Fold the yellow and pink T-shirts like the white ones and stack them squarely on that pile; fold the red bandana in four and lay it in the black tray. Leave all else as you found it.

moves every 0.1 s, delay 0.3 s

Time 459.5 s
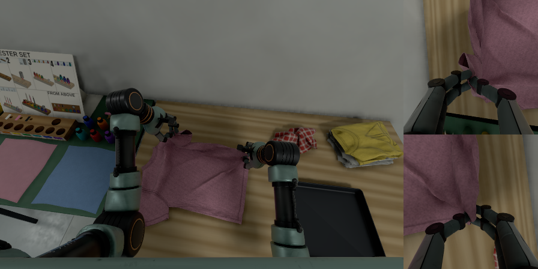C554 R539664339481587546525459588000t500494642i512507645m488505644e549631234 L471642351539588525474537411000t500506643i512494645m488495644e450624264 E500554

hold
hold
L500499499
hold
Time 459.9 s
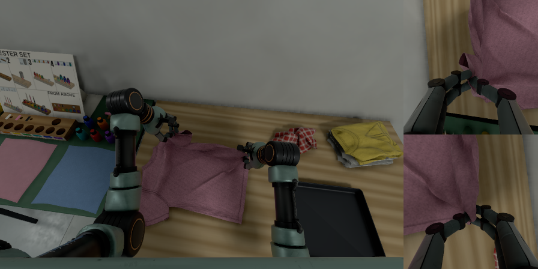C554 R539664339481587546525459588000t500494642i512507645m488505644e549631234 L471642351539588525474537411000t500506643i512494645m488495644e450624264 E500554

hold
R500499498501499500500 L498501493501500499500
R500500497503499500500 L496502487503501498500
R499500496504499500500 L494503483503501498500
R499499496504499501500 L494504483503501498500
R499499497503499501500 L495505485503501498500
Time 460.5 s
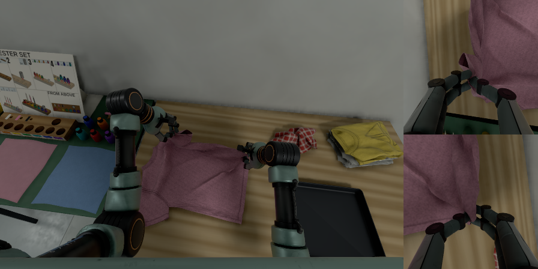C554 R539664338481586546525459588000t500494642i512507645m488505644e549631233 L470642350540588526474538411000t500506643i512494645m488495644e449625263 E500554

R500500497503499500500i500483491 L495506486503501498500
R499500497504499500500 L495505486502501498500
R499500496504499500500 L494506486502501498500
R499500496504499501500 L495506486503501498500
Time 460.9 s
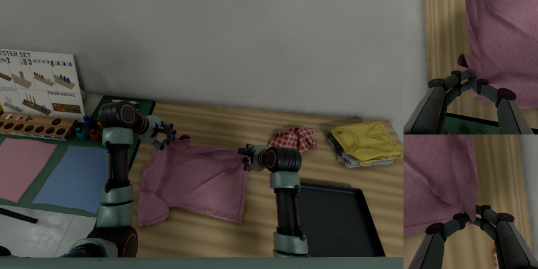C554 R539664338479584550524454586000t500494642i512507645m488505644e550631230 L468644344543586529474543414000t500506643i512494645m488495644e446628255 E500554

R499500496504499501500 L495507486503501498500
R500501496503499500500 L496507487503501498500
R500500497503499500500 L496507487
R499500497504499500500 L496507488502501499500
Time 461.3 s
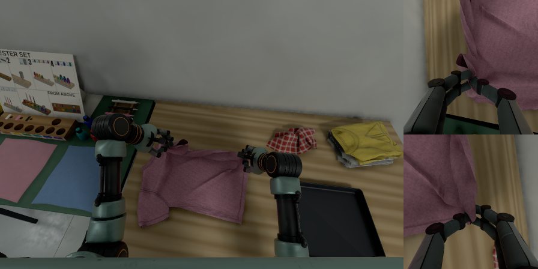C554 R539664337478581554523451584000t500494642i512507645m488505644e550631226 L466646340545584531474546415000t500506643i512494645m488495644e441630248 E500554

R499501496504499500500 L496509488503501498500
R499501496504499500500 L496510487503500498500
R500501496503500500500 L496510487503500498500
R500501496503500500500 L496510489503501498500
